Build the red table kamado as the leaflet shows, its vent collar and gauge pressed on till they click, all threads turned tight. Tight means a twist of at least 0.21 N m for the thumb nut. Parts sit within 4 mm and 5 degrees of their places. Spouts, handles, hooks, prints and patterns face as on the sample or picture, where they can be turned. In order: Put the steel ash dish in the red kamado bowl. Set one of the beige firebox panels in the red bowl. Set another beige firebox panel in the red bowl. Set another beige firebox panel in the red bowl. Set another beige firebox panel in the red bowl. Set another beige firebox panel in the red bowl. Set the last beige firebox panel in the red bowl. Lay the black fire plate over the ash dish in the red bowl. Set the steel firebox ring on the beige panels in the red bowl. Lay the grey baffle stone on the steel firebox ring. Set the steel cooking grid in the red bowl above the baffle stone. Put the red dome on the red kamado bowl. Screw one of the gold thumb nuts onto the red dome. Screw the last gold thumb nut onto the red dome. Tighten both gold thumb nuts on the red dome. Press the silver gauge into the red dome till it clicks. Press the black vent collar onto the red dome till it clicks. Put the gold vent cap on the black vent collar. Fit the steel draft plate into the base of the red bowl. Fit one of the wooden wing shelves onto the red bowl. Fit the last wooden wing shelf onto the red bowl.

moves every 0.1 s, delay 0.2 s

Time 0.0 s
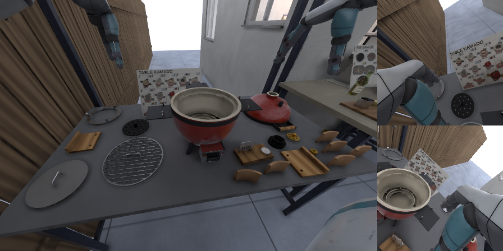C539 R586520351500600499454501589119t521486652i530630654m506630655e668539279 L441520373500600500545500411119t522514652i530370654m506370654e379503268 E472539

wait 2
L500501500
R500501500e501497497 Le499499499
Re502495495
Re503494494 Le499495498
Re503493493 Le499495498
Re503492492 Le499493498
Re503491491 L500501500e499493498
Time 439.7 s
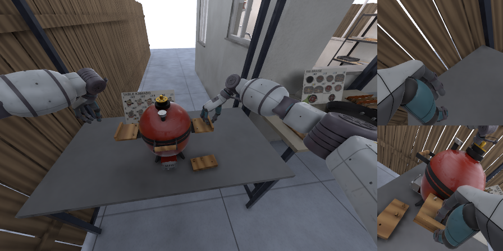C541 R536622402499600498401499487013t521541653i533574655m508574654e605561310 L370607394503600501600497503026t522465653i533419654m509418654e343541292 E512541

Rt500497501i501503501m501503501
hold
Rt500501500
hold
hold
R500496500
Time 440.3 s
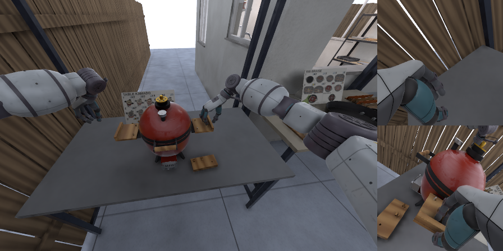C541 R536622402499600498401499487026t521535653i534581655m509582655e605561310 L370607394503600501600497503026t522465653i533419654m509418654e343541292 E512541

R500490500e503492500
R500481500e503486501
R500472500
R500463500
R500459499
R500458500e503478501
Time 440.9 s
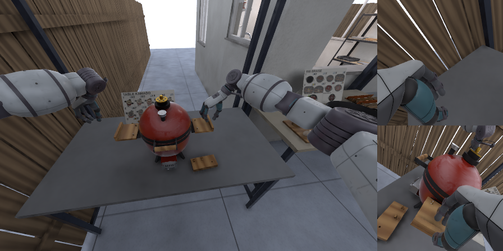C541 R535614403499600498401499487026t521535653i534581655m509582655e606556310 L370606394503600502600497503026t522465653i533419654m509418654e343541292 E512541

R500462500
R500469500500500500500
R500478500
R500488500
hold
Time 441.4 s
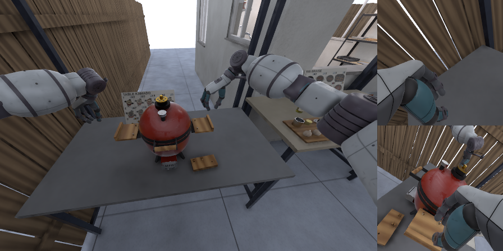C541 R536593402499600499401499487026t521535653i534581655m509582655e608547311 L370606394503600501600497503026t522465653i533419654m509418654e343541292 E512541

hold
R500500500
hold
hold
hold
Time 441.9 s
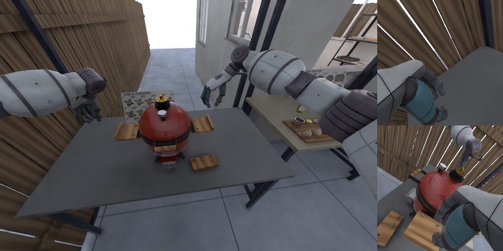C541 R536590402499600498401499487026t521535653i534581655m509582655e607545311 L370606394503600501600497503026t522465653i533419654m509418654e343541292 E512541

hold
hold
hold
hold
hold
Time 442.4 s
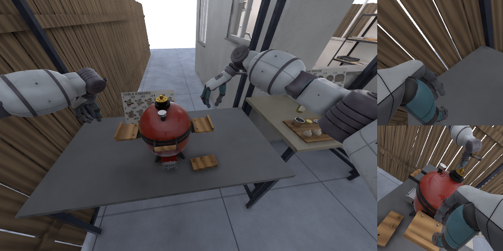C541 R536590402499600498401499487026t521535653i534581655m509582655e608545311 L370606394503600501600497503026t522465653i533419654m509418654e343541292 E512541

done
